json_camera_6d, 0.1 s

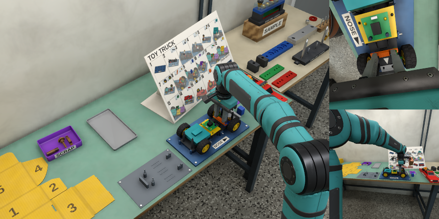R 233 29 1453, 0 72 69, -65 -52 55, 32. Camera 1098, -1 -72 -70
{"arm": {"position": [0.233, 0.029, 1.453], "rotation": [-0.758, 0.452, -0.470, -0.652, -0.522, 0.550], "gripper": 0.032}}

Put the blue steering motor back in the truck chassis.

{"arm": {"position": [0.237, -0.001, 1.428], "rotation": [-0.758, 0.452, -0.470, -0.652, -0.522, 0.550], "gripper": 0.032}}
